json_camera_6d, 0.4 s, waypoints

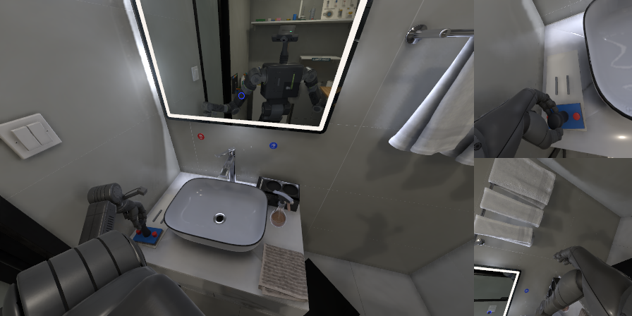R 523 236 200, -50 -58 64, 78 1 62, 96, tips 15 -12 123, 21 106 124, 4 106 125, -13 107 122, -28 104 102. L -415 283 681, 19 95 25, 26 20 -94, 28, tips 15 -25 124, 24 -68 125, 6 -68 124, -10 -40 58, -22 -40 53. Base. Head 35 36. Camera 1440, -1 -80 -60
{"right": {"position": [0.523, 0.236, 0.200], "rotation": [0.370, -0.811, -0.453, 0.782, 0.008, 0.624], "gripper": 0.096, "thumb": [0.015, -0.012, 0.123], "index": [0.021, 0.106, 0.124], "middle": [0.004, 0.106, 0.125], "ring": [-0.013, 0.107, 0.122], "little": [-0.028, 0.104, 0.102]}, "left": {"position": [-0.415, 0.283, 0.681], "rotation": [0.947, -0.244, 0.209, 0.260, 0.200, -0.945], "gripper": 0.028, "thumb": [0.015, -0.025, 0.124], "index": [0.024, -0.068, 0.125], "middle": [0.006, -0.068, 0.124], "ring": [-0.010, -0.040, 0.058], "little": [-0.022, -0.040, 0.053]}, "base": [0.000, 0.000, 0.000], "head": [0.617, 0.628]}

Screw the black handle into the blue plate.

{"right": {"position": [0.523, 0.236, 0.200], "rotation": [0.371, -0.811, -0.453, 0.781, 0.009, 0.624], "gripper": 0.096, "thumb": [0.015, -0.012, 0.123], "index": [0.021, 0.106, 0.124], "middle": [0.004, 0.106, 0.125], "ring": [-0.013, 0.107, 0.122], "little": [-0.028, 0.104, 0.102]}, "left": {"position": [-0.414, 0.286, 0.682], "rotation": [0.817, 0.281, -0.504, -0.549, 0.111, -0.828], "gripper": 0.013, "thumb": [0.017, -0.048, 0.117], "index": [0.023, -0.058, 0.122], "middle": [0.006, -0.060, 0.122], "ring": [-0.010, -0.042, 0.056], "little": [-0.022, -0.041, 0.051]}, "base": [0.000, 0.000, 0.000], "head": [0.614, 0.627]}
